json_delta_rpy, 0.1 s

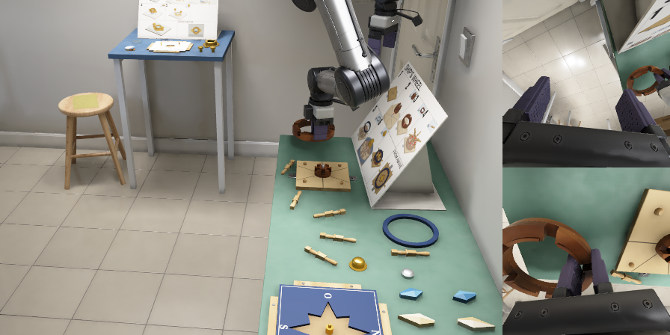R 126 27 69, 0 0 -100, 25 -97 0, 17. L 320 240 279, 0 -1 -100, -56 -83 1, 94. Base. Camera 28 -1455 770, -6 87 -49, 100 7 0

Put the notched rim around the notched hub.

{"right": {"position": {"x": 0.3, "y": -22.0, "z": 2.8}, "rotation": {"roll": 0.0, "pitch": 0.0, "yaw": -1.6}, "grip": 0.00}}
